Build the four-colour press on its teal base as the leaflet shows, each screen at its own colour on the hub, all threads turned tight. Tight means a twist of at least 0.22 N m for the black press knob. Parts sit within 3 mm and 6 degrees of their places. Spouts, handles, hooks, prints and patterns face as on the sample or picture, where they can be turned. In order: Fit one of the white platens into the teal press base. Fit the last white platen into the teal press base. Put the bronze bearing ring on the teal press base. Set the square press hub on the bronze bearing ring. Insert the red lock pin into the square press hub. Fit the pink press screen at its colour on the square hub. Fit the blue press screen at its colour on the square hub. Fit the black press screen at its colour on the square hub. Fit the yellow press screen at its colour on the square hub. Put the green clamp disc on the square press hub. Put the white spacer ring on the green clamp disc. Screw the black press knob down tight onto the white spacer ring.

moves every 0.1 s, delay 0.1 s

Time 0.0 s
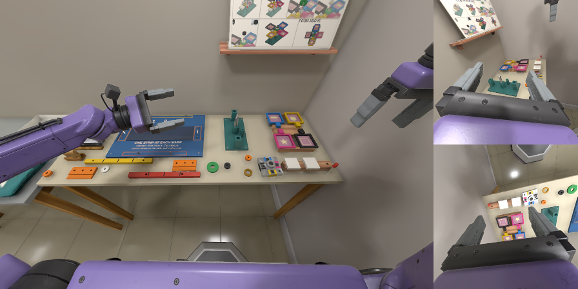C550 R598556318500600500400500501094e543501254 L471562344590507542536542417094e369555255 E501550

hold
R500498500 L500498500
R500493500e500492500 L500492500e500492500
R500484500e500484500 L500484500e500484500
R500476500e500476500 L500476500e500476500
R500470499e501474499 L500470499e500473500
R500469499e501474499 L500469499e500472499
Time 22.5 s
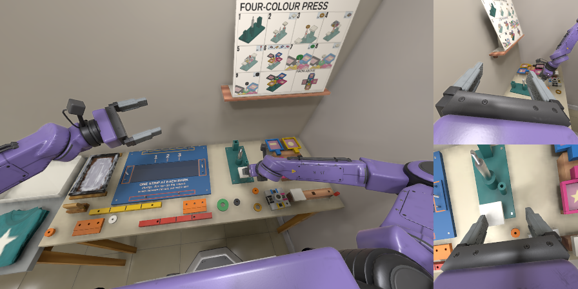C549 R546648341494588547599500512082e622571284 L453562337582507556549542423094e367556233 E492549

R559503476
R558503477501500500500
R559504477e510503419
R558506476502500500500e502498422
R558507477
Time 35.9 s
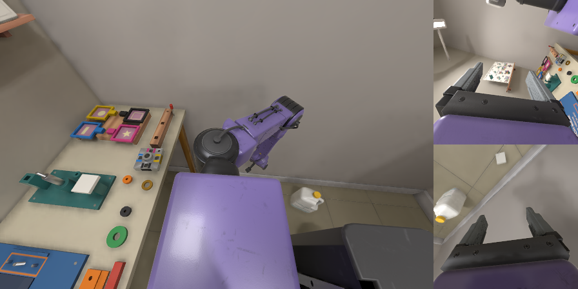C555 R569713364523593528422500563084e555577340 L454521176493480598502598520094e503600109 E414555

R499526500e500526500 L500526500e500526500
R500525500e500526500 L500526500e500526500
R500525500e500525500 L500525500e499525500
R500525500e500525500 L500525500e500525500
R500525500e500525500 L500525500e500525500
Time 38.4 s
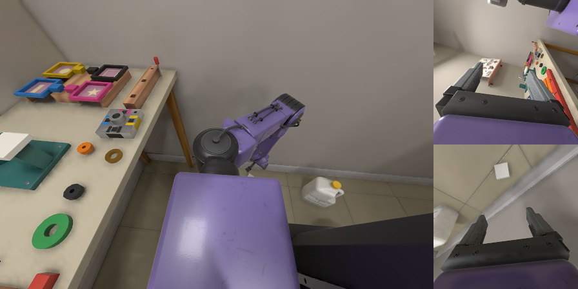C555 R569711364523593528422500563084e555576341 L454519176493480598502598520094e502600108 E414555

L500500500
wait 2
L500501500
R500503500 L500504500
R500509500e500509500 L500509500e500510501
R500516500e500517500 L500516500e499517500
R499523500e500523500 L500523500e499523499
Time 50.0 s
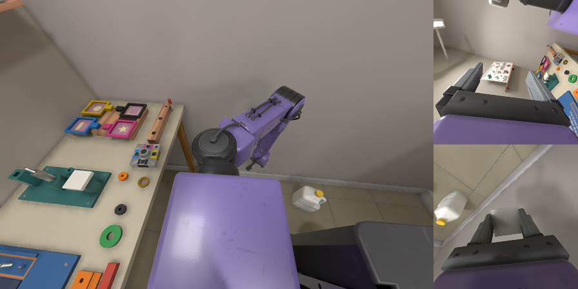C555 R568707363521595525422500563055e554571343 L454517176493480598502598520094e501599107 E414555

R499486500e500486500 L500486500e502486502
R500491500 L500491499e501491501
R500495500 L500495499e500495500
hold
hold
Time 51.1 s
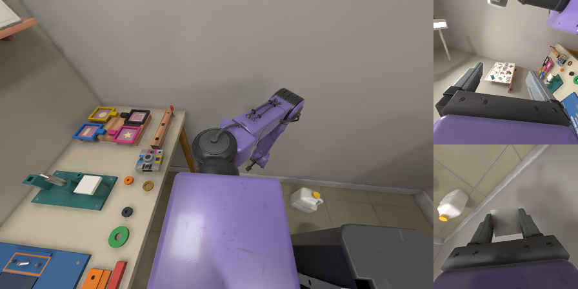C555 R568708363521595525422500563055e554573343 L454519176493480598502598520094e502601108 E414555

R500471500e500471501 L500471500e498472498
R499468500e500468501 L500469500e498470498
R499469500e500469500 L500469500e498470498
R500472500e500472500 L500472500e499472499
R501475500e500475500 L500475500e500475500
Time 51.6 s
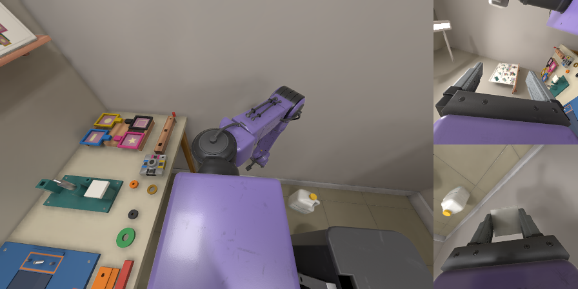C555 R567707363521595525422500563055e554572343 L454517176493480598502598520094e501600107 E414555

R501476500e500476500 L500476500e500476500
R500477500e500477500 L500477500e500477501
R500475500e500475500 L500475500e500476500
R500474500e500474500 L500475500e500475500
R500475500e500475500 L500476500e501476500
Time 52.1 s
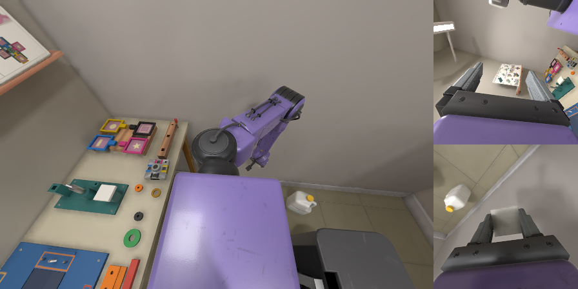C555 R567707363521595525422500563055e554572343 L454517176493480598502598520094e501600107 E414555

R500476500e500476500 L500476500e501476500
R500476500e500476500 L500475500e500476500
R500475500e500475500 L500474500e500475500
R500474500e500474500 L500474500e500475500
R500474500e500474500 L500475500e500475500
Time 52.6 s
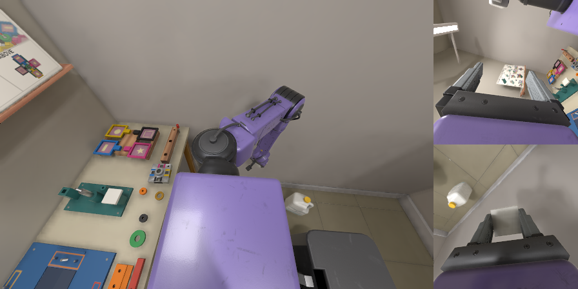C555 R567707363521595525422500563055e554572343 L454517176493480598502598520094e501600107 E414555

R500476500e500476500 L500476500e501476500
R500480500e500480499 L500480500e502479502
R500486500e500486499 L500486500e504485503
R500492500 L500493500e503492503
hold
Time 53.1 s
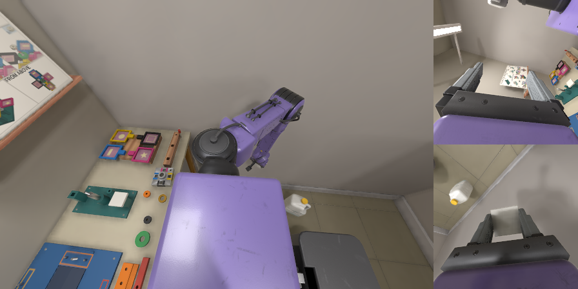C555 R568708363521595525422500563055e554573343 L454519176493480598502598520094e502600108 E414555

hold
hold
E501500
E514499
E540497
E573495
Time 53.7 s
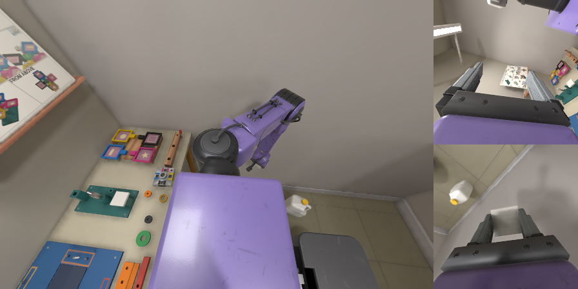C555 R570708361521595525423500564055e556573342 L453519177495480598502598520094e500600108 E415555

E607492
E635490
E655488
E664487
E662487
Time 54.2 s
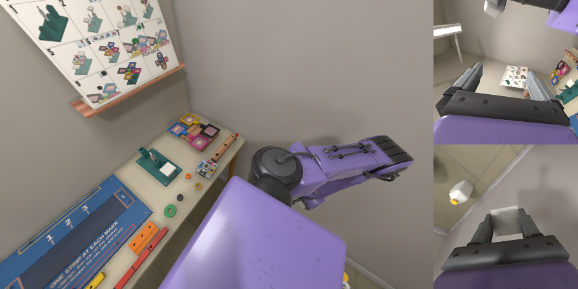C552 R629709300531595509472500596055e607573292 L430520212550480584513598516094e430601128 E449552

E649489
E625491
E594493
R500500500 E557495
hold
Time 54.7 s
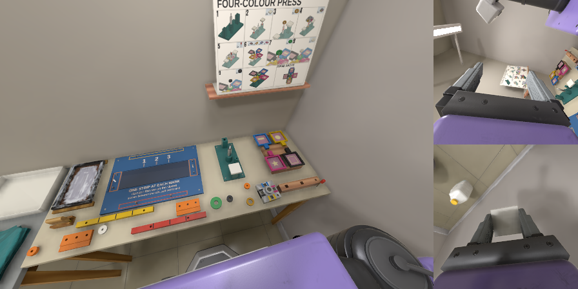C549 R643710203530595487539500592055e620574210 L432521259592480534520598504094e380602194 E488549

hold
hold
hold
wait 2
R498498505
R496497511500500499500
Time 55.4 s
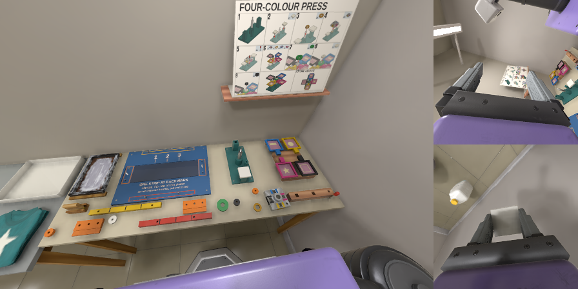C549 R641710193529595485544500590055e619575203 L434521264594480528520598502094e378602202 E492549

R492494522499500498500
R488492531499500497500
R484488543498500496500
R482485550498501495500
R480482555497503495500e517494531
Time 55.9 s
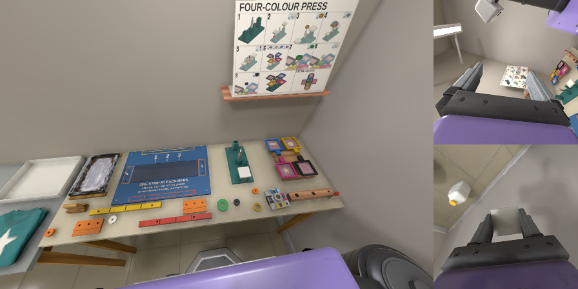C549 R636707206533593484544500590055e622572208 L434521264594480528520598502094e378602202 E492549

R479480555497506495500
R478477555497508495500
R478475553498511496500
R478472552498513497500
R478470550499516498500e503496513
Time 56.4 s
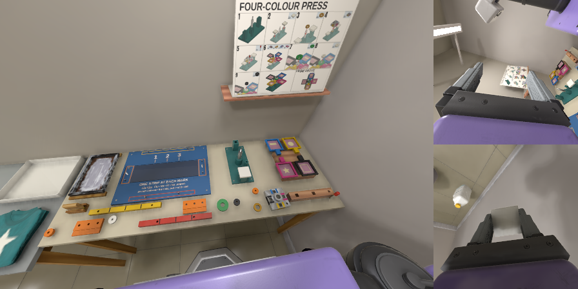C549 R627697230537590476554500584055e629569222 L434521264594480528520598502094e378602202 E492549

R477467550500517499500e501496505
R477465549501519501500e500498499 Le501499499
R476464549503520502500e499498497
R476464548504520504500e498501494 Le500500499
R476464549506519504500
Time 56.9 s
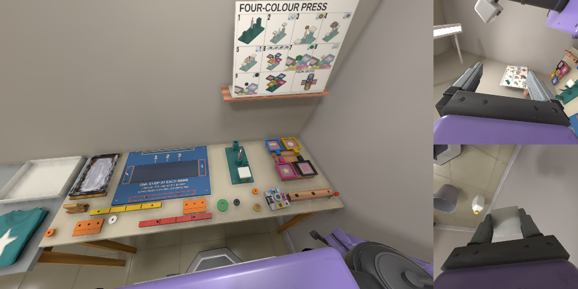C549 R616683252529590468575500566055e630568225 L434521264594480528520598502094e378602202 E492549

R476464549507518505500
R476464550509518505500
R475464551510517506500
R475465552512516506500
R474466552513514506500
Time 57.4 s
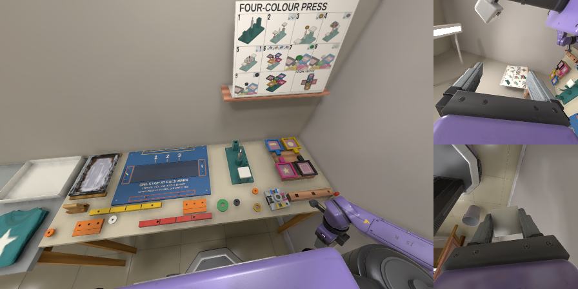C549 R605666273513596474590500544055e629570223 L434521264594480528520598502094e378602202 E492549

R474467552513512505500
R474467553514511505500
R474467554514510505500
R474468554515509505500
R473470554515508504500
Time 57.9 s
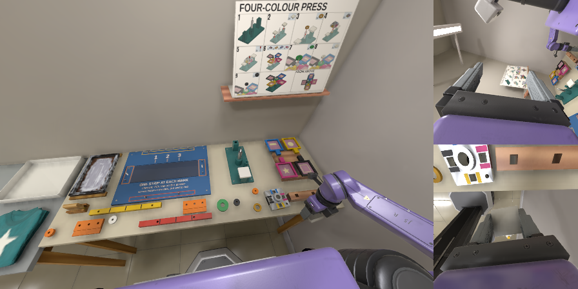C549 R595653294503599490596500528055e630576228 L434521264594480528520598502094e378602202 E492549

R473471555515507503500
R471474556514506503500
R469477556513504503500
R466482556512503503500
R464487556510502502500
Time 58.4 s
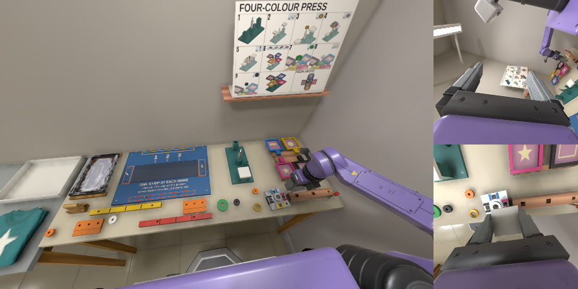C549 R580640321498599513598500517055e632577245 L434521264594480528520598502094e378602202 E492549

R462491557509502502500
R461494557509501501500
R461496557509501501500e478478561
R461497557508500501500e474482557
R461498557508500502500e469487554
